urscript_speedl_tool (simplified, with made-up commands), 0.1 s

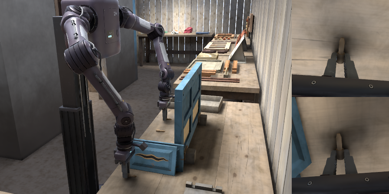R -102 670 1048, 0 100 0, -32 0 -95, 15. L 103 670 1671, 0 100 0, -31 0 -95, 15. Base. Camera 692, -1 30 95, 100 3 0

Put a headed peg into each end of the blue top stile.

right: speedl(in_tool([0.006, -0.008, -0.157, 0.00, 0.00, 0.00]), a=5)
right: rq_move(255)
left: speedl(in_tool([0.008, -0.006, -0.166, 0.00, 0.00, 0.00]), a=5)
left: rq_move(255)
set_base([0.000, 0.000, 0.00])
